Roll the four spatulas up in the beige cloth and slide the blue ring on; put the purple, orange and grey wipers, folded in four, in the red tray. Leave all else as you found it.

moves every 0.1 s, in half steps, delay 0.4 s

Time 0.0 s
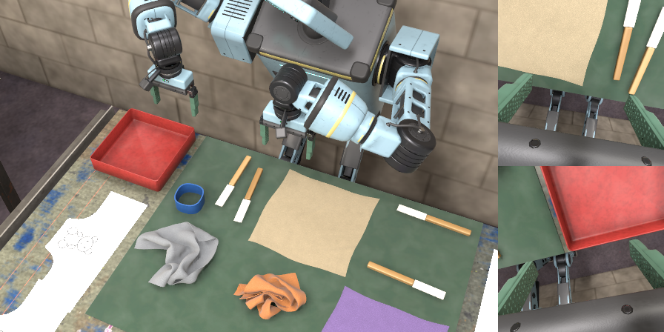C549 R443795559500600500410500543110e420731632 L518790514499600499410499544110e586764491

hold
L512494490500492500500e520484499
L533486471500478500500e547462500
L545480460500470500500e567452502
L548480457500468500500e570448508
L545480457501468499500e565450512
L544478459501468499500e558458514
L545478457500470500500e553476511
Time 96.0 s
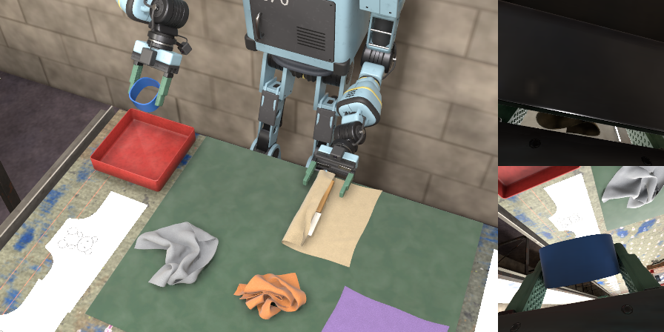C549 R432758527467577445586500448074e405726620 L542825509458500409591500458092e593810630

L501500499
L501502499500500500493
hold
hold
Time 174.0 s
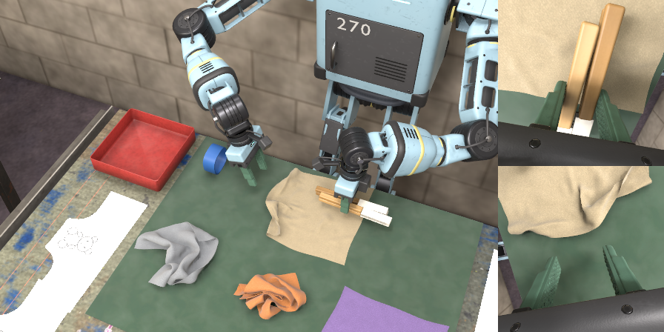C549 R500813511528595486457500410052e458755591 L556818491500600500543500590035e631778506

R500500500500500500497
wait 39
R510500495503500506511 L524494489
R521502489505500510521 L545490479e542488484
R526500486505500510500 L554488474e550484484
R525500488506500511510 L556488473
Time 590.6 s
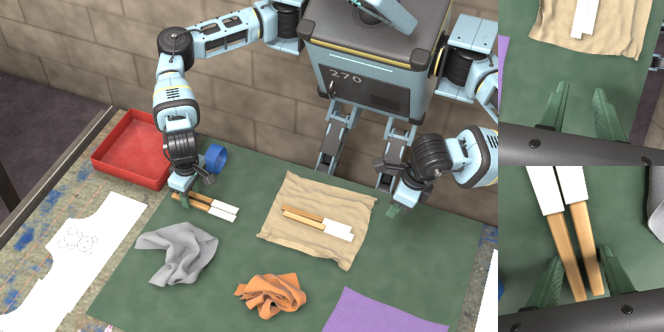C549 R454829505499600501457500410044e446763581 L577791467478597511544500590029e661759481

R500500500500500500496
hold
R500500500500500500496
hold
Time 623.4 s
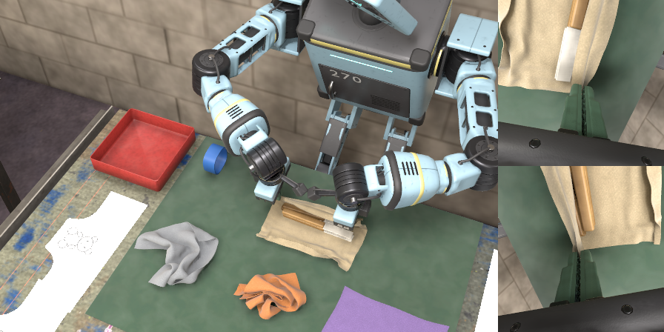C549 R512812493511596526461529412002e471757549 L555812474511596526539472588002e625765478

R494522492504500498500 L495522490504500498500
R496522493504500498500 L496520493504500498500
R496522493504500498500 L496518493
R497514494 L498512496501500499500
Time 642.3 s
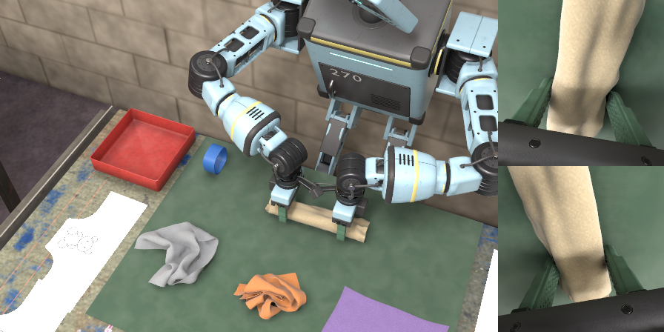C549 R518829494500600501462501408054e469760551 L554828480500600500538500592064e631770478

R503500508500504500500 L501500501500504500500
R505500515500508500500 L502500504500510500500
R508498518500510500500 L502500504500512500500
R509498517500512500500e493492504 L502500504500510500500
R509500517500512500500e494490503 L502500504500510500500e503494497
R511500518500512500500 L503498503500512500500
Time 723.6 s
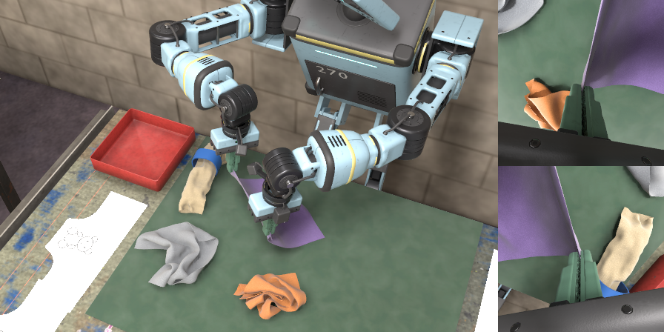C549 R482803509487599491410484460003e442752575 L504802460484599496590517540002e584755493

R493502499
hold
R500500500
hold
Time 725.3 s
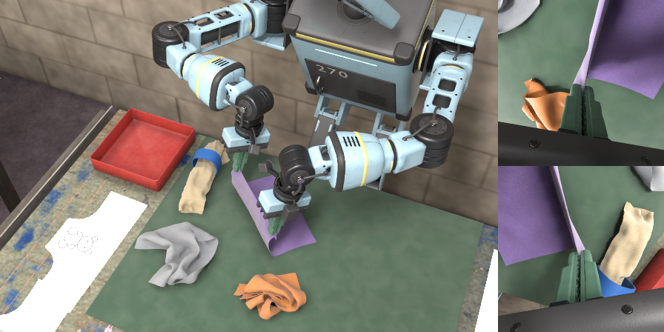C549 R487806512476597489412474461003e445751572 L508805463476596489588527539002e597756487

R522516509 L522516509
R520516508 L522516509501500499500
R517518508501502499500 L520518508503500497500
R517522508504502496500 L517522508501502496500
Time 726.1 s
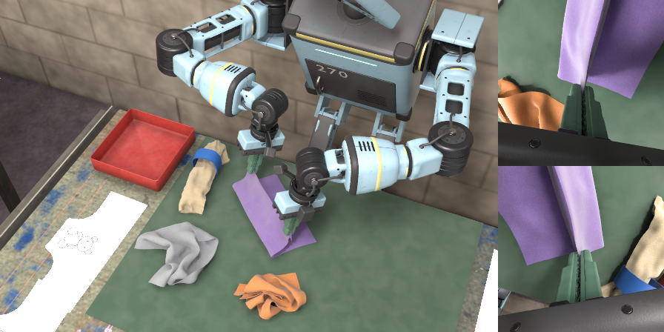C549 R495813515476597489412474461003e447755568 L517812467476597490588526539002e607760484

R517524508501500496500 L517526508501500496500
R516522507501500496500 L516522507501500496500
R509514503 L510512504
hold
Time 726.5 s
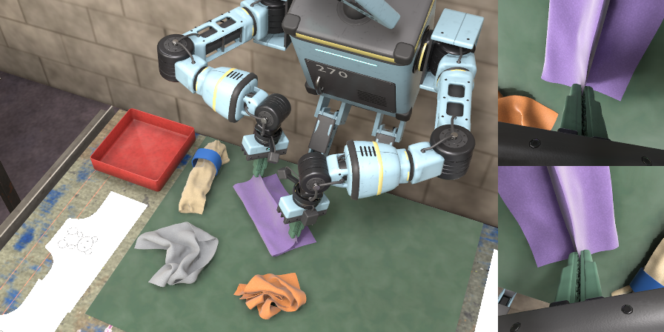C549 R500819517481598492410479461003e448759567 L521818468481598492590521539002e608762484

R500500500
hold
hold
hold
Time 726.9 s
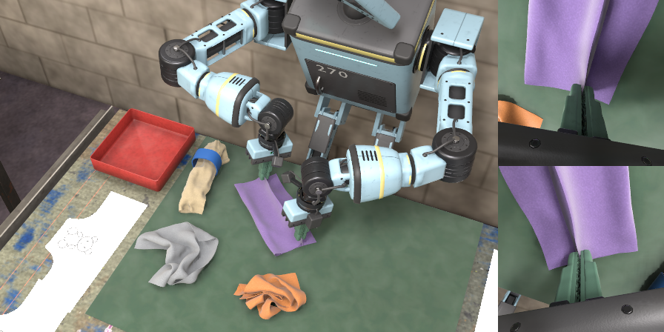C549 R503823519484598493410482461003e448762567 L524823470484598493590518539002e610764483

R503506503503500494500e499498501 L504506501503500494500
R506510503504500490500 L506510503504500490500e487494502
R506512503505500489500 L507510504505500489500
R507510504505500489500 L507508504505500489500
R509512503505500489500 L507512504505500489500
R509512503504502490500 L509512503504500490500
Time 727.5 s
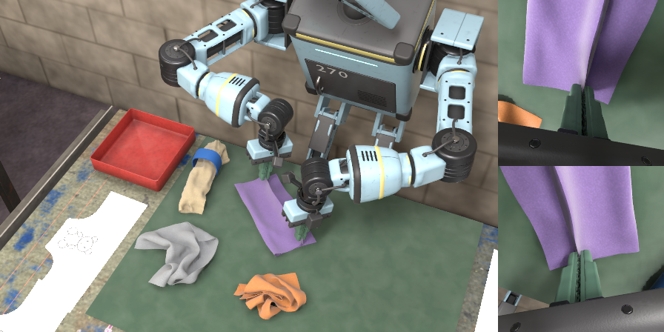C549 R503824519485599494410484460003e448762567 L524823470485599494591516539002e609764483

R504508501503502491500 L506510503503500491500
R500510503 L501512501
R499510501503500497500 L497512500503500497500
R497508500503500497500 L497514500503500497500
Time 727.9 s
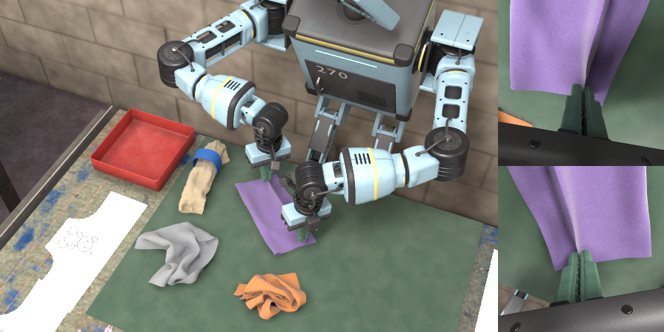C549 R505827520494600498409493460003e447764568 L526825471494600498591507540002e605764484

R497508500503500497500 L500514500
L500506500500500497500
R499504501 L499504499
L499504499
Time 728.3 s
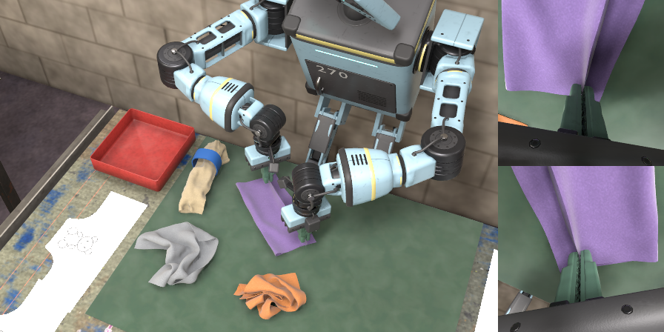C549 R506828520498600499408498460003e446766569 L527826471498600499592502540002e604764485

hold
R497504500
R497502500501500499500
R497498500 L499498499501502499500
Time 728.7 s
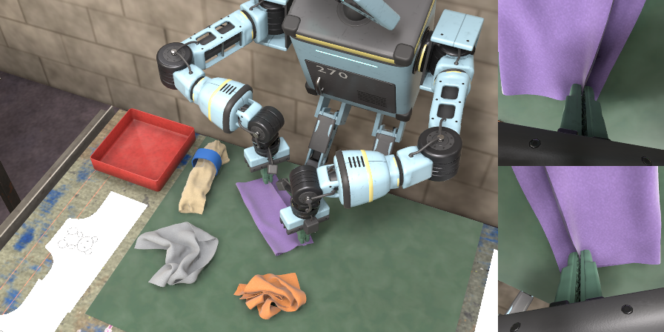C549 R506828520500600500408500460003e446767569 L527827471500600500592500540002e602765485

R499494501501500496500 L500492500503502494500
R500490500503500494500 L500490500503500494500
R500488500503500494500 L501488499503500494500
R501486499503500494500 L501486499503500494500
R503488500503500494500 L500488500503500494500
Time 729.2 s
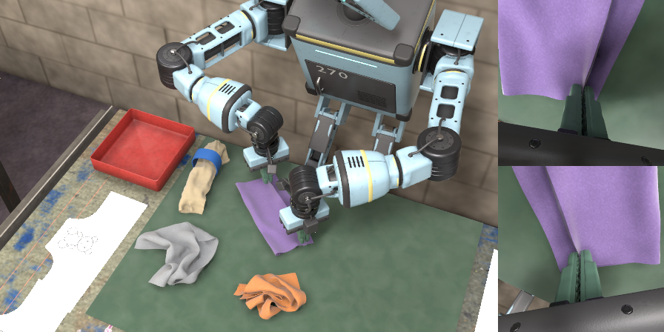C549 R505828520501600500408501460003e446767570 L527827471501600501592499539002e602765485

R506496503504500493500 L506496503503500491500
R509502505505500489500 L510502504505500489500
R511504505505500486500 L511504505505500489500
R511504505504500487500 L511504505505500489500
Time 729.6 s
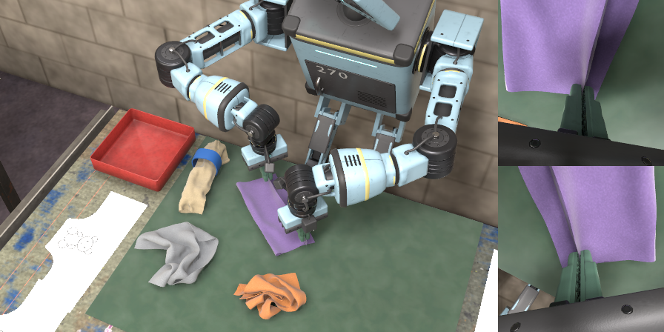C549 R506825520506600502409506460003e445766570 L527824471506600503592494540002e599763486

R504506501 L506506503
R499506499 L499506499
R496506499500500503500 L494506497499500501500
R494506497 L494506497497500503500
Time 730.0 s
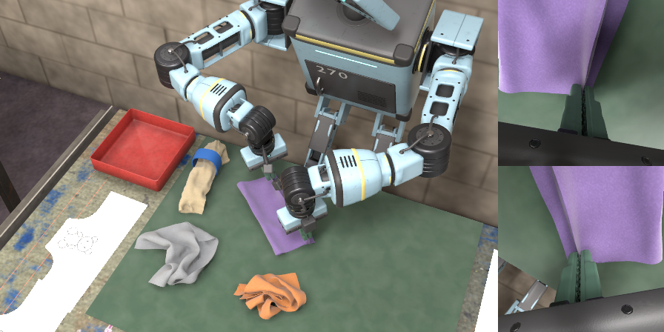C549 R508825521514599506409515460003e445768572 L529824472513599506591485539002e597763487

R494506497500500503500 L494508497497500503500
R494506497499500504500 L494508497499500504500
R494506497496500507500 L494506497497500506500
R494504497495500511500 L494504497496500510500
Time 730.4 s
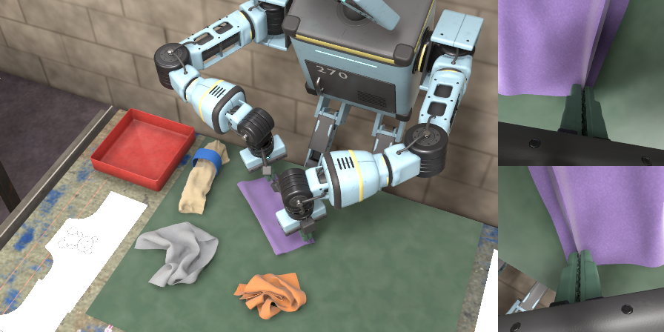C549 R508827521515599506410516460003e444769572 L529825472515599507591484539002e595764487

R493504496495500511500 L494504497493500513500
R493504496495500511500 L493504496495500511500
L494504497499500507500
L499502499500500503500
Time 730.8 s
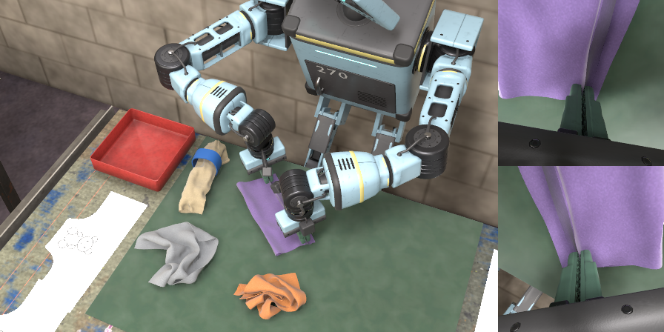C549 R506828520510599504409511460003e445769572 L527827471511599504591489540002e596765487

hold
hold
R500502500499500504515 L501502501497500503514
R501504501499500507507e504490493 L501502501496500507507
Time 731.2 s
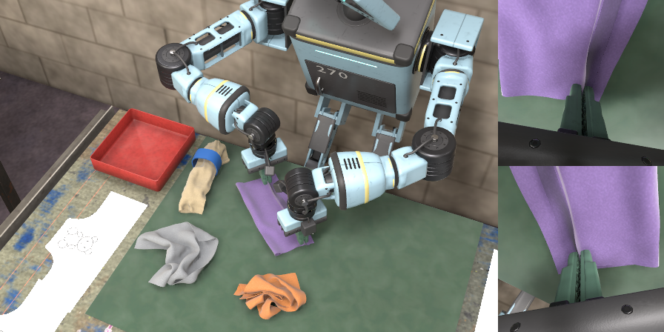C549 R505829520503600501408504460003e445768570 L526828471503600502592496540002e599765486

R503502503499500504500 L504502501e515494495
R504502501499500501495 L504504501
R504502501500500500505 L504502501500500500505
R504502501500500500505 L504502501500500500509
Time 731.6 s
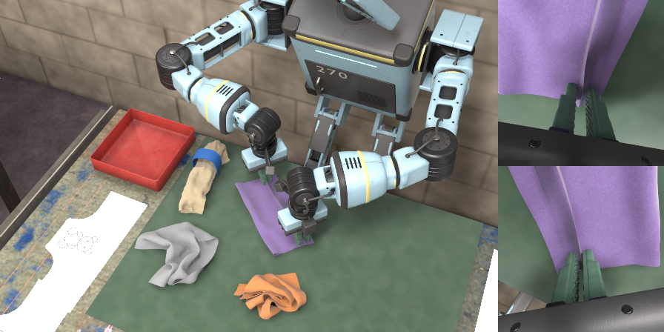C549 R505829520501600501408502460015e446768570 L526828471502600500592499540016e601765486

R504502501 L506502503
R504502501500500500505 L506502503501500499504
R506502503 L504502501
R506502503500500500504 L504502501500500500505
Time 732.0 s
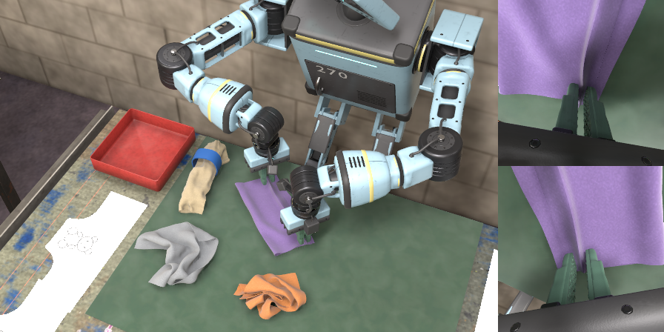C549 R506829520500600500408500460017e446766569 L527828471500600500592500540015e603765485

R506502503 L506502503
R504502501500500500504 L506502503500500500504
R504502501 L504502501
R504500501 L504502501
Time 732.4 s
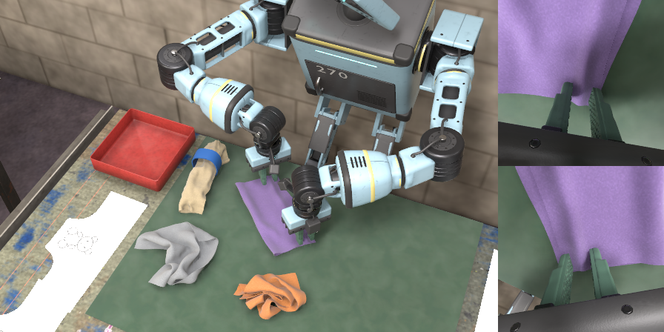C549 R507829520500600500408500460026e447767569 L528828471500600500592500540026e604765485

R504498501 L504498501
R503494503 L504496501
R501490501 L503492500
R500490500 L500490500
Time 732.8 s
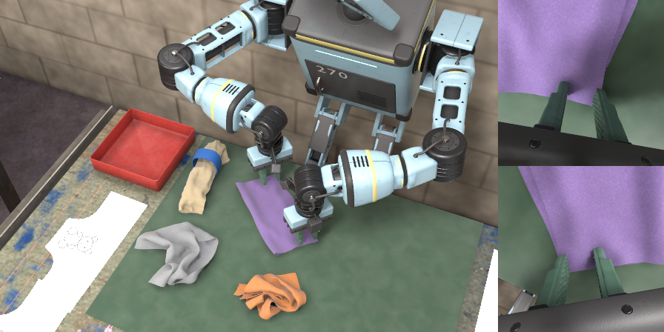C549 R508829521499600500408499460030e447767568 L529828472500600500592501540030e605765484

R500492500 L500490500
R501488501500500500505 L500488500501500499505
R499466501494500497500 L500468497506500503500
R496446504490500496505 L500446494510500504505
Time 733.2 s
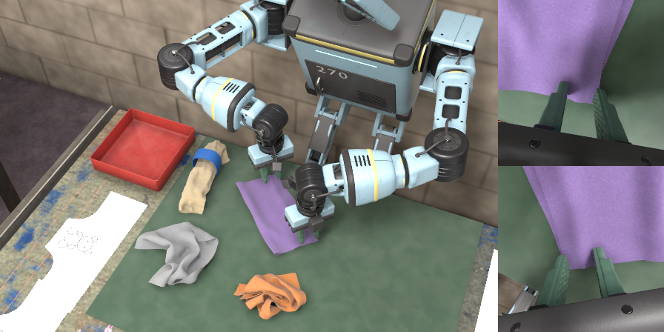C549 R508827521500600500408500460030e447766568 L530826472500600500592500540030e606764484

R495436506489500495500 L501436493511500505500
R495440506489500495500 L498440493511500505500e503474500
R496464502 L498464496509500503500
R499488499499500499500 L499488499
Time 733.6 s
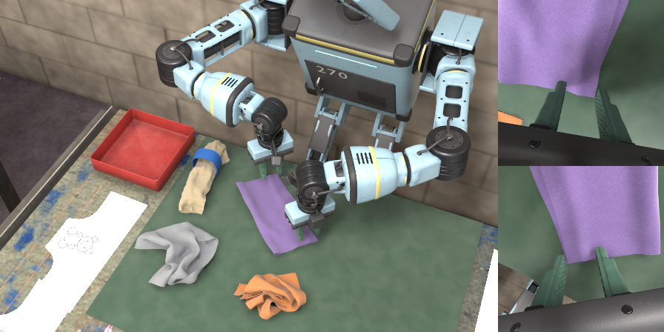C549 R508822521501600497408500460040e446764569 L530821472499600503592500540040e606763484

hold
hold
R493502490500488500500 L503500508500486500500
R484502479499476499503 L505502518500474500503
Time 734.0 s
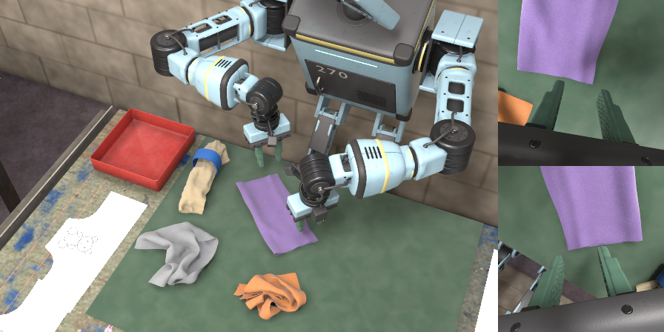C549 R507811522504599490408500460040e443759574 L529811471496599510592500540040e607758484

R481502474499472499500e497500503 L505502521500472500500
R481502474499470499500e500498500 L505502521501472501500
R482502475499470499500 L506502520501470501500
R482500475499472499503 L505500521501472501500
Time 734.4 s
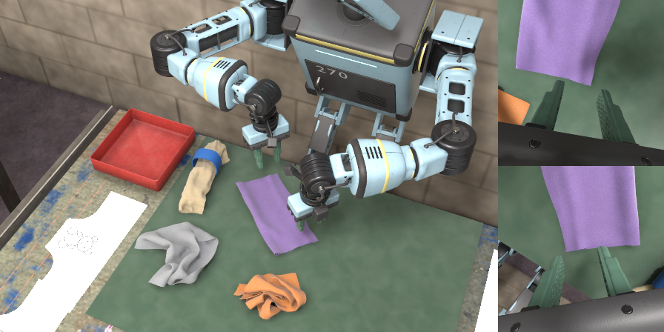C549 R506812521504599491410500456040e443759574 L530811471496599510590500544040e608758484

R482502475499472499500 L505502521500472500500e513494498
R481502474499472499500 L505502518500470500504e513494498
R481502474497472500500 L506502520501470501500e516496498
R482502475497470500500 L506502520501472501500
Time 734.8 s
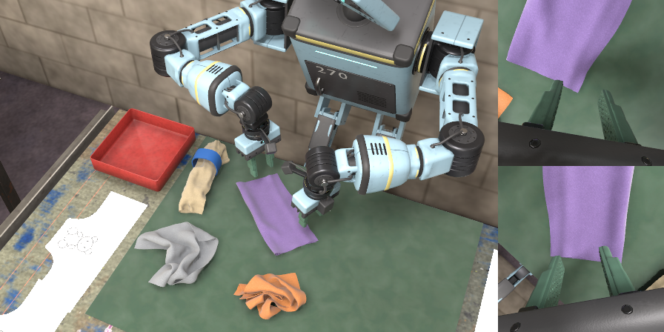C549 R502812515508599491424501435047e442760574 L531811476492599509576500565043e612758483

R484502474499470499500 L506500520500472500500
R482502475499472499504 L505502521500472500503
R482500475499472499500 L503502520501472501500
R482502475500472500500 L503502520501472501500
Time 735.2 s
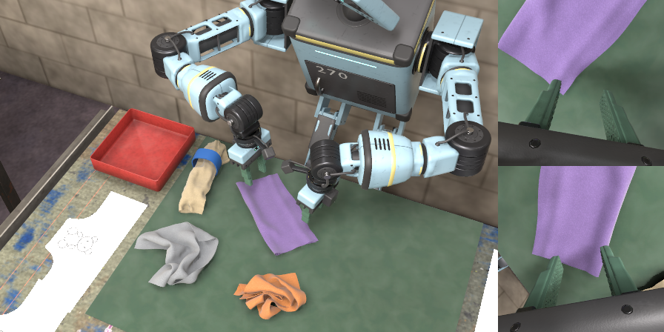C549 R498812509510599492440500420046e443761574 L532811481489599507560500580047e615757482

R492508476499470501500 L496506519500470500500
R504512479497468500504 L486510517500468500504
R508514477500466500500 L481514518500466500500e482496502
R508514477500466500500e519500477 L481514518500466500500
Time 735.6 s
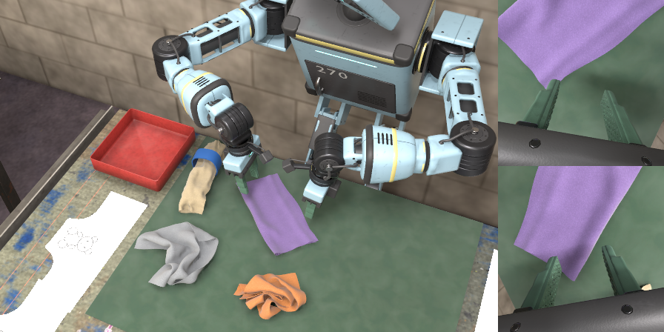C549 R494812504513599495459501409050e444762572 L533812485487599505541500591050e617757482

R509512478499468501500 L481512518500466500500
R509510478497466500504 L482512519500466500504
R508514480499466499500 L484514518500466500500
R506514479500466500500 L482514516500466500500
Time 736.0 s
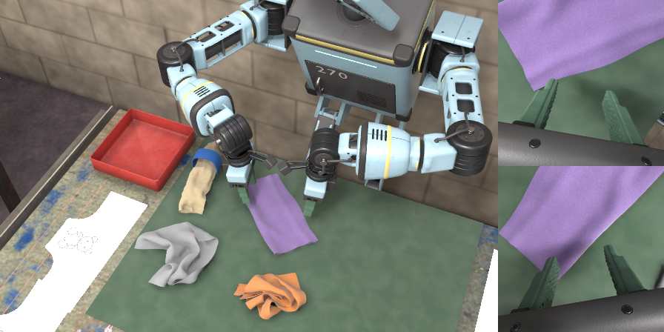C549 R494815498514599498484501401054e447764567 L530814489486599502517500599054e616757482

R508514477500466500500 L482514516500468500500
R508514477500468500504 L482512519500468500504
R506512479499468501500 L482512519500466500500
R508512480497470500500 L482512516500468500500
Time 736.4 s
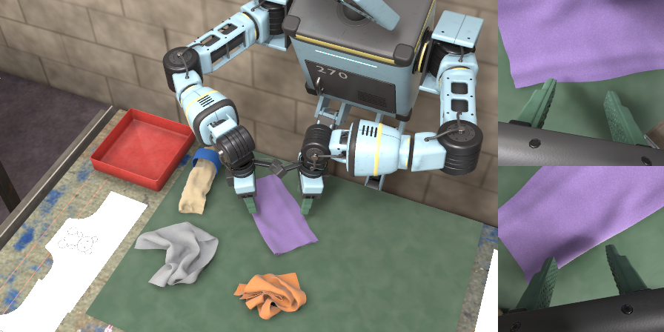C549 R496817494514599501507500400058e452765563 L527817493486599499493500600058e611757483

R505508489500480500500 L489508509500480500500
R501502496
hold
hold
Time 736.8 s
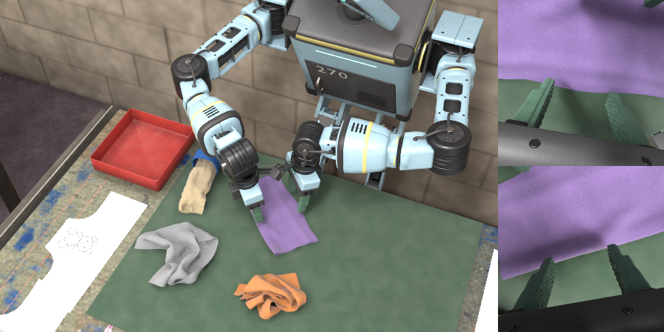C549 R497820489513599505532500405062e457766557 L523820497487599496468500595062e606759484

R501510501496500504500 L503510500501500496500e493496502
R501522501495500509503e497498503 L504522501504500490500
R503526500496500510500 L501524501505500489500
R504522498496500510500 L501522501504500490500
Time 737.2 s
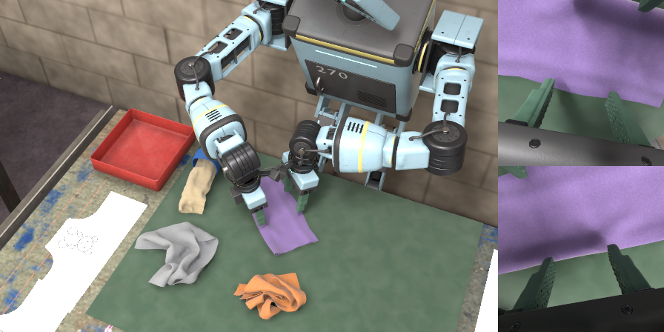C549 R498821488513599506540500408062e460767555 L521821498487599495460500592062e604759485

R504520501 L503518500
R501510501 L500510500
R499508501500500500497 L500508500
R499508501500500500496 L500508500
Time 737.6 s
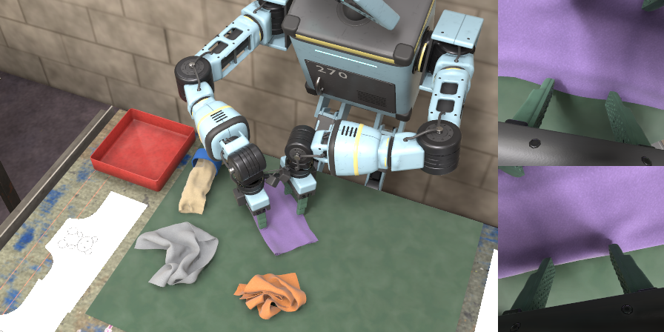C549 R498825488507600503540500408065e460767555 L522824498493600497460500592062e601759485

R500508500 L500506500
R500506500500500500503 L500506500
R500504500
hold
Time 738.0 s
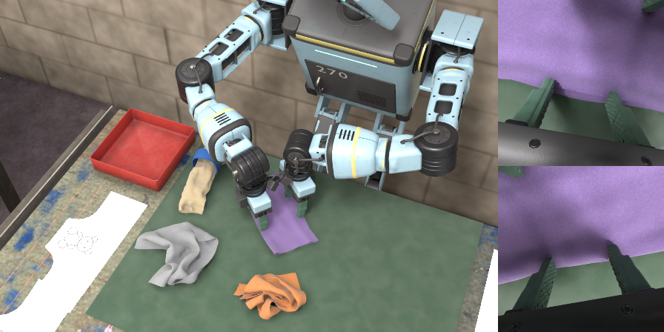C549 R499828488505600502540500408063e460768555 L522827498495600498460500592062e600761486

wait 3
R500504500500500500497 L500504500501500499497
L500504500501500499496
L500504500500500500490
hold
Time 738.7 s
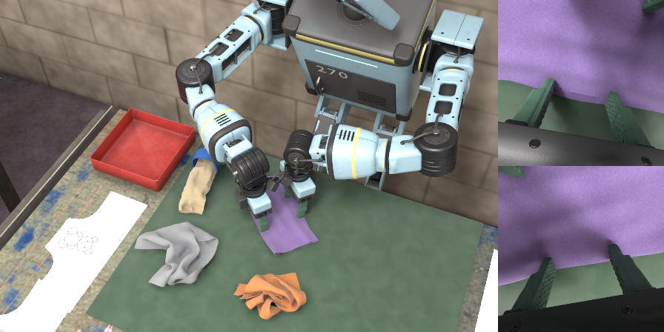C549 R499829488505600502540500408064e460769555 L522828498495600497460500592062e600762486

R500504500500500500496 L501504499500500500506
hold
hold
hold
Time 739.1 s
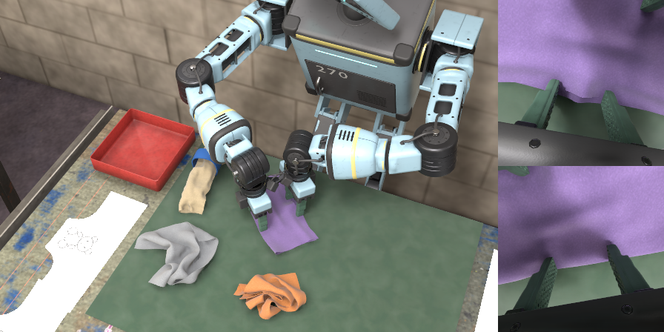C549 R499829488505600502540500408061e460769555 L522828498495600498460500592051e600762486

R500504500500500500497 L500504500501500499497
hold
hold
hold
R499504499500500500497 L500504500500500500497
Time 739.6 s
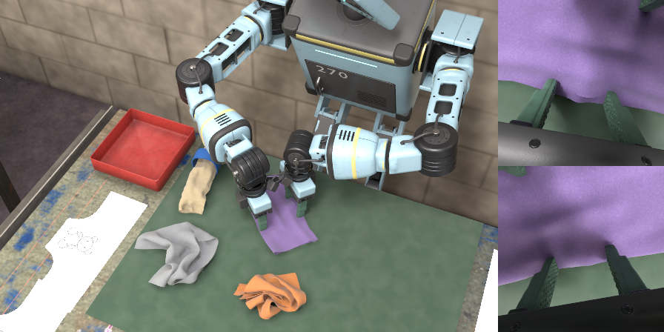C549 R499829488505600502540500408058e460769555 L522828498495600498460500592057e600762486

hold
hold
hold
R500504500500500500497 L500504500500502500496
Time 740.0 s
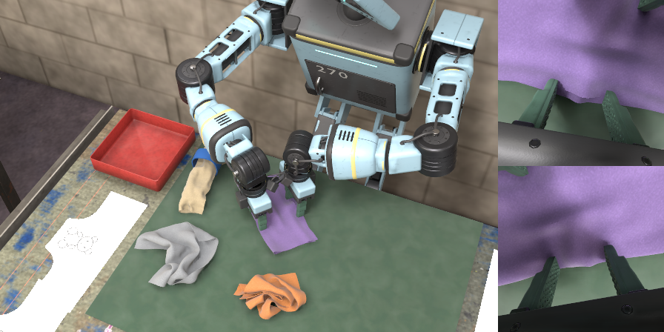C549 R499829488504600502540500408052e460769555 L522828498496600498460500592052e600762486

hold
hold
hold
R500504500500500500497 L501504499500500500497
hold
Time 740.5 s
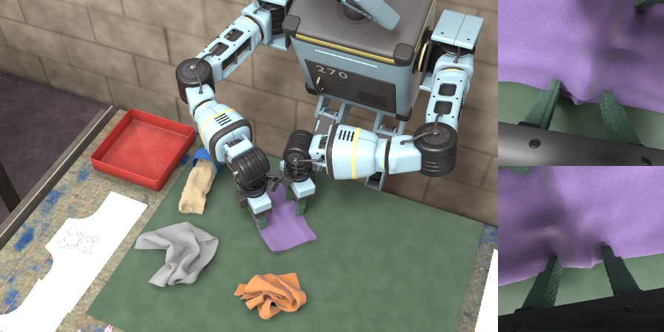C549 R499829488504600502540500408049e460769555 L522828498495600498460500592048e600762486

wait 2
R500504500501500499496 L500504500501498499497
hold
L500504500500500500500
hold
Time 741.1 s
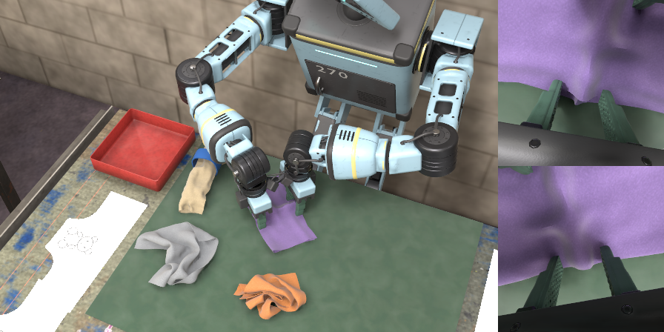C549 R499829488504600502540500408046e460769555 L522828498495600498461500592045e600762486

R500504500500500500497 L500504500500500500497
hold
hold
hold
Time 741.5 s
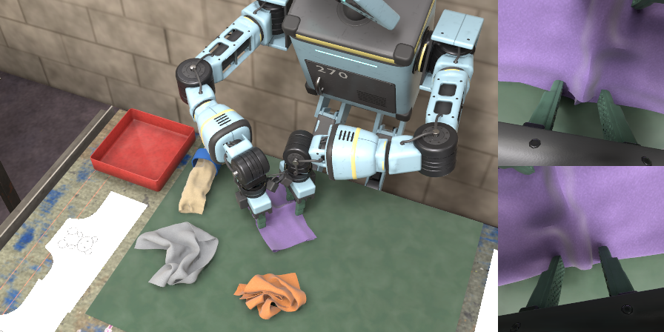C549 R499829488505600502540500408043e460769555 L522828498495600498460500592042e600762486

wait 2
R499504499500500500495 L500504500500500500495
hold
R500504500
hold
R500504500500500500496 L501504499501500499495
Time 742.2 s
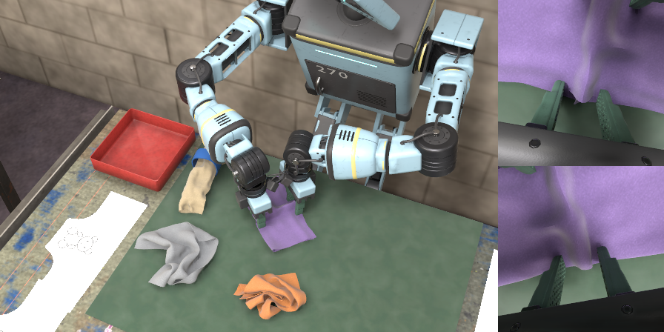C549 R499829488505600502540500408040e460769555 L522828498495600498460500592039e600762486

hold
hold
hold
R500504500500500500495 L500504500500500500496
hold
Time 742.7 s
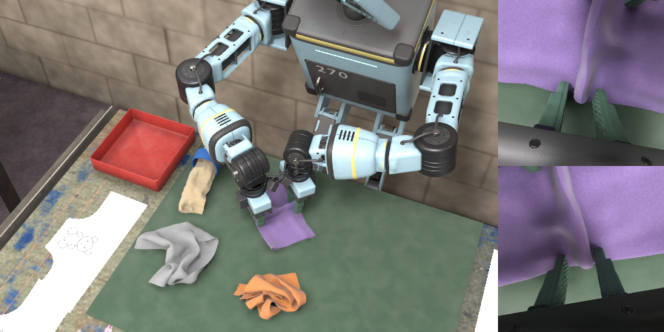C549 R499829488505600502540500408031e460769555 L522828498495600498460500592030e600762486

hold
hold
R500504500500500500495 L500504500500500500495
hold
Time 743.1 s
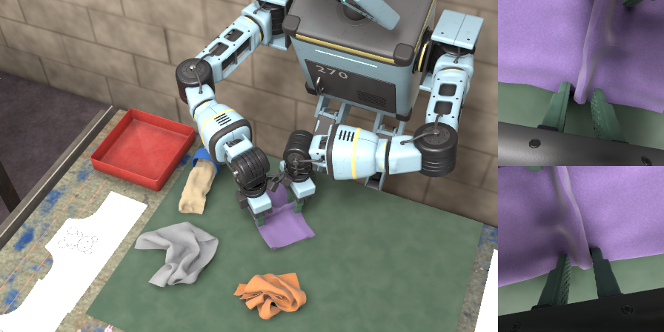C549 R499829488505600502540500408026e460769555 L522828498495600498460500592026e600762486

hold
hold
R499504499501500499496 L500504500500500500495
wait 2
R500504500
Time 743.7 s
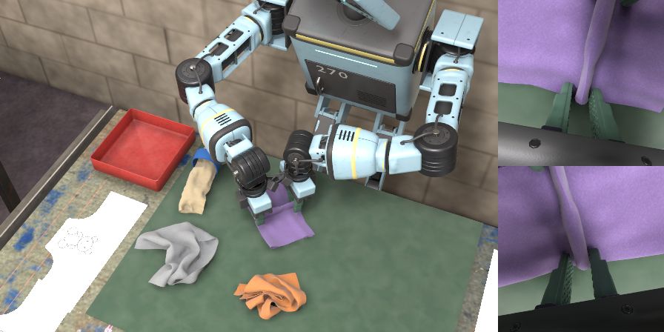C549 R499829488504600502540500408022e460769555 L522828498495600498460500592021e600762486

R500504500500500500494 L501504499501500499496
hold
hold
hold
R499506499500502500496 L500504500500500500495
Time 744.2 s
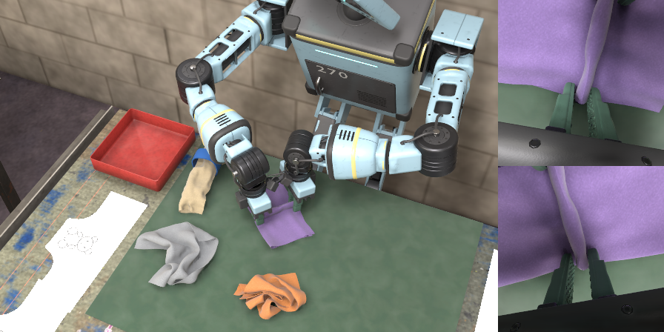C549 R499829488505600502540500409018e460769555 L522828498495600497460500592017e600762486

hold
R499506499
hold
R499506499500500500496 L501506499500500500497
